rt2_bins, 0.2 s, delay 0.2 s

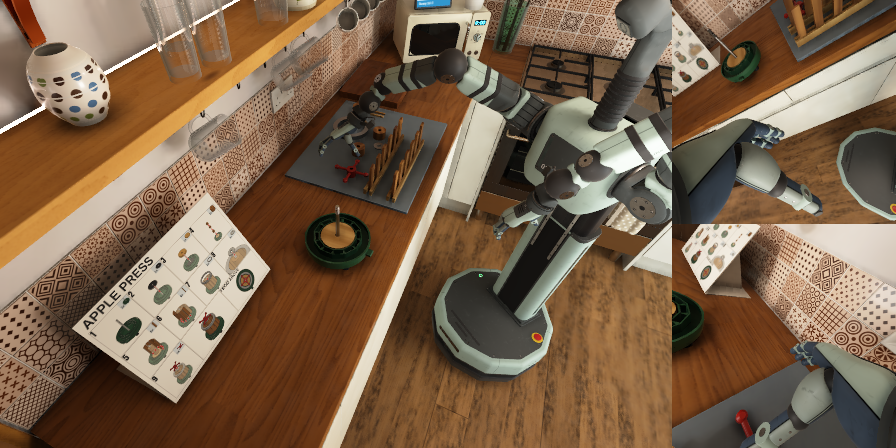R 578 -478 132, 17 31 -93, 90 -43 2, 81, tips 13 -24 95, 18 103 96, 4 104 96, -11 104 93. L 304 54 161, -40 5 -92, -80 47 37, 81, tips 13 10 103, 18 -89 104, 3 -89 105, -11 -90 102. Base. Camera 1044 437 941, -29 -59 -75, -89 45 -1

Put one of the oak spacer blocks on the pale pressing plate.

0 100 105 118 130 128 119 0 128 128 128 128 128 128 128 128 128 128 128 128 128 128 128 128 128 128 0 128 128 128 128 128 128 128 128 128 128 128 128 128 128 128
